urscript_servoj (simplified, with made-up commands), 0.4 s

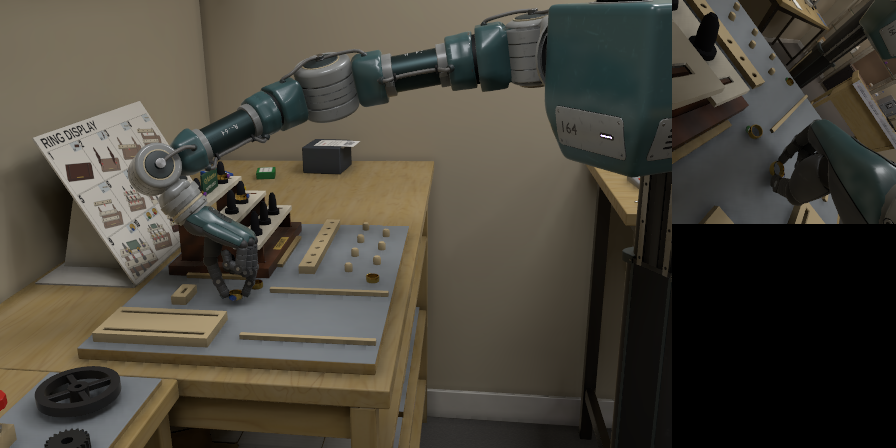R joints 81 34 -101 48 -61 102 27, 557 -240 41, 3 14 -99, -96 28 1, 8, tips 15 30 124, 15 63 126, 7 44 68, -10 41 60, -21 40 54. Torso joints 742. Base. Camera 782 802 478, -34 -89 -30, -93 37 -4
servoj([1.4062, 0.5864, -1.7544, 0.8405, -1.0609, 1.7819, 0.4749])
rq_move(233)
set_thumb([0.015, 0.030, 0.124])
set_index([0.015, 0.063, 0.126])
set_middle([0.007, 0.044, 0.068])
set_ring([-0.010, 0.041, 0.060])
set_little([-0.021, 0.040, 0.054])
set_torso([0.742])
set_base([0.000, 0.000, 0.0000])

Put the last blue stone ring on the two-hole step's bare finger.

servoj([1.5988, 0.6271, -1.8634, 0.9845, -1.2103, 1.9809, 0.0784])
rq_move(255)
set_thumb([0.015, 0.036, 0.124])
set_index([0.016, 0.056, 0.124])
set_ring([-0.010, 0.041, 0.059])
set_base([0.000, 0.000, 0.0004])
